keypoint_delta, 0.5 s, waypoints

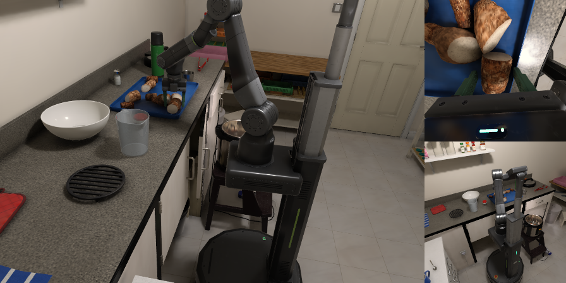R -144 615 1400, 0 100 0, 100 0 4, 73. Base. Camera 1640, 3 50 86, 100 -6 0

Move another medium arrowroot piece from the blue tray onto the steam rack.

R501500500505499499490500499 B500500500
